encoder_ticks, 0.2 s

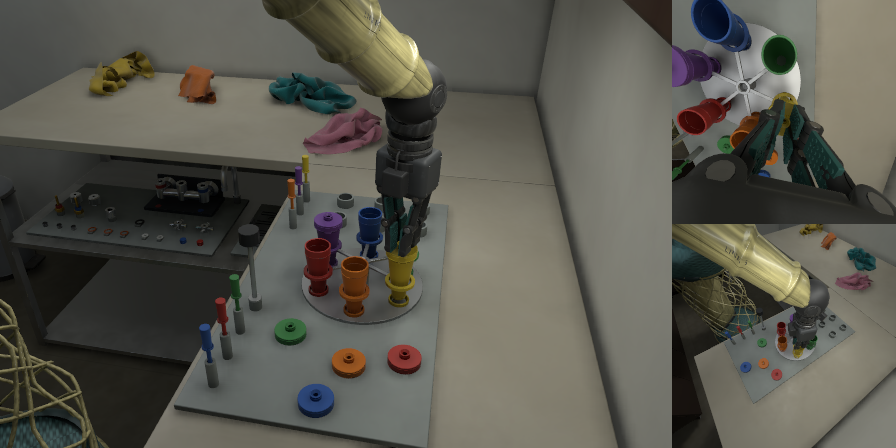R joints 130 35 19 92 -49 -51 -11, 798 -395 140, -1 0 -100, 53 -85 0, 10. Torso joints 655. Camera 392 -1030 627, 36 77 -53, 91 -42 0
3524,2443,2260,3091,1490,1463,1920,10,655

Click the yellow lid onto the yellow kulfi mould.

3519,2442,2259,3089,1489,1467,1920,0,655
